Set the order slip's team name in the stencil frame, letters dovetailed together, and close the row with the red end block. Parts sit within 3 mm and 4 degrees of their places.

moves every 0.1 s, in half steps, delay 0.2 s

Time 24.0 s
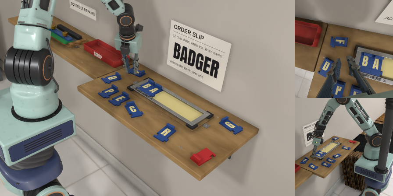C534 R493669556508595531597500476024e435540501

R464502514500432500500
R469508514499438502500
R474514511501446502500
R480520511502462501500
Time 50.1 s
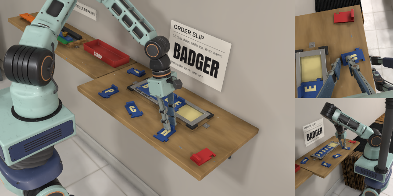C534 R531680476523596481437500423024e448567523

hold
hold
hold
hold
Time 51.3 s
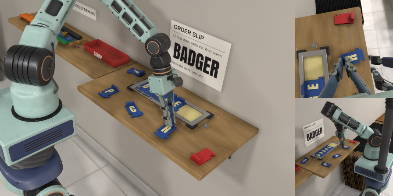C534 R532676476523596481436500423009e447565522

R560490577494508507500
R562498579494508505500
R560504577497506503500
R553512568498506501500
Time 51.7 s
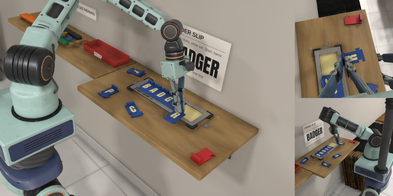C534 R542669490517596476432494427009e449574527

R544518555498506501500
R528522538499504502500
R515524519
R506516508
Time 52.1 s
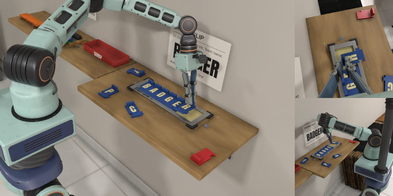C534 R553672504513595472429489431009e458586528

hold
hold
hold
R494506507
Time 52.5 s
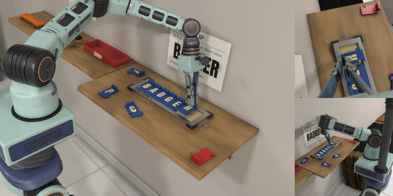C534 R556675507513595472428490431009e461588528

R490512512
R491512516
R495508517
R496504513
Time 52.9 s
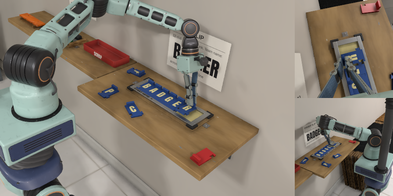C534 R554676508513595473428490431009e460589528

R495502509502500499500
R496500505506500495500
R497500503509500492500
R497500503509500490500
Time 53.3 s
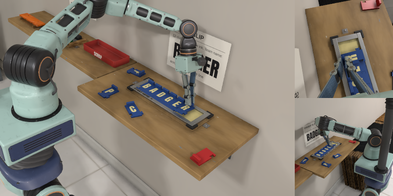C534 R553677511513595472428490431009e458590529

R498502501509500492500
R499506502507500496500
R499508502505500497500
hold
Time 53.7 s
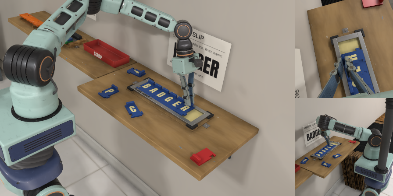C534 R553678510519596479428499431009e454586530

hold
R499504502502500499515
hold
hold
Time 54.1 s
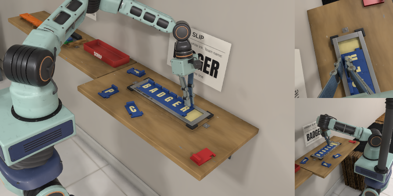C534 R553678510520596479428500431009e454586530

hold
R501500502
R500480500
R500456494
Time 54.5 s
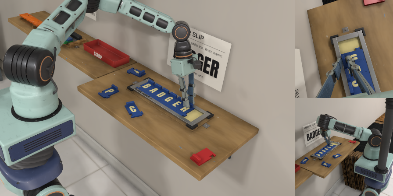C534 R553678510521596480428502431023e454585530

R498452460500502500500
R495464421498504499500
R495482398498504499500
R495494392498504499500
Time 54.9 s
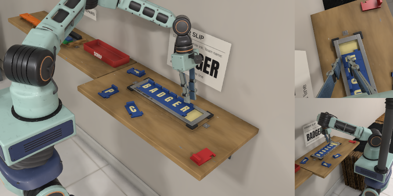C534 R552671507521596480428502431024e453581528

R494500389498504501500
R492500387498504501500
R492500387498504499500e530484476
R494502389498504499500
